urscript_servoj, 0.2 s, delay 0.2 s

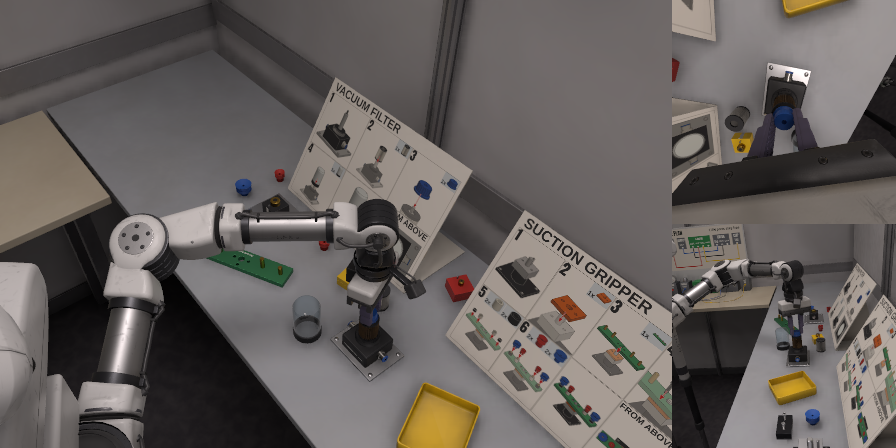R joints -78 110 86 94 -111 -92 -153, 697 249 122, 1 -1 -100, -69 -72 0, 26. Torso joints 531. Camera 447 -354 1010, 20 67 -71, 96 -28 1
servoj([-1.3677, 1.9227, 1.5017, 1.6400, -1.9340, -1.6041, -2.6722])
rq_move(195)
set_torso([0.531])

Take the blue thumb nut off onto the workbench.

servoj([-1.3711, 1.9349, 1.5002, 1.6385, -1.9452, -1.5984, -2.8003])
rq_move(255)
